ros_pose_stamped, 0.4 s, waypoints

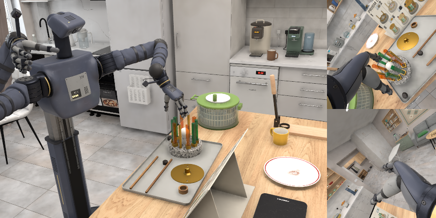R 516 -380 647, 95 29 -13, 30 -95 5, 96, tips 15 -12 123, 21 106 124, 4 106 125, -13 107 122, -28 104 102. L 477 281 199, 1 9 -100, -100 5 -1, 96, tips 15 11 123, 24 -103 125, 6 -104 125, -10 -40 66, -22 -39 59. Camera 1409 -892 866, -60 70 -40, 77 63 -6
right_pose: {position: {x: 0.5164, y: -0.3799, z: 0.6473}, orientation: {x: -0.741, y: -0.130, z: -0.653, w: 0.083}}
right_gripper: {position: 0.0960}
right_thumb: {thumb_x: 0.0149, thumb_y: -0.0120, thumb_z: 0.1231}
right_index: {index_x: 0.0211, index_y: 0.1056, index_z: 0.1242}
right_middle: {middle_x: 0.0039, middle_y: 0.1063, middle_z: 0.1253}
right_ring: {ring_x: -0.0125, ring_y: 0.1067, ring_z: 0.1216}
right_little: {little_x: -0.0282, little_y: 0.1044, little_z: 0.1022}
left_pose: {position: {x: 0.4766, y: 0.2809, z: 0.1995}, orientation: {x: -0.688, y: 0.725, z: 0.026, w: 0.035}}
left_gripper: {position: 0.0960}
left_thumb: {thumb_x: 0.0150, thumb_y: 0.0107, thumb_z: 0.1234}
left_index: {index_x: 0.0236, index_y: -0.1028, index_z: 0.1248}
left_middle: {middle_x: 0.0063, middle_y: -0.1035, middle_z: 0.1251}
left_ring: {ring_x: -0.0097, ring_y: -0.0401, ring_z: 0.0661}
left_little: {little_x: -0.0216, little_y: -0.0394, little_z: 0.0590}

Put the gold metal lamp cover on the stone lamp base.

right_pose: {position: {x: 0.5171, y: -0.3806, z: 0.6468}, orientation: {x: -0.741, y: -0.130, z: -0.653, w: 0.083}}
left_pose: {position: {x: 0.5297, y: 0.2327, z: 0.2240}, orientation: {x: -0.691, y: 0.722, z: 0.022, w: 0.026}}
left_gripper: {position: 0.0569}
left_thumb: {thumb_x: 0.0151, thumb_y: -0.0118, thumb_z: 0.1243}
left_index: {index_x: 0.0236, index_y: -0.0787, index_z: 0.1253}
left_middle: {middle_x: 0.0062, middle_y: -0.0814, middle_z: 0.1250}
left_ring: {ring_x: -0.0097, ring_y: -0.0402, ring_z: 0.0657}
left_little: {little_x: -0.0210, little_y: -0.0392, little_z: 0.0582}
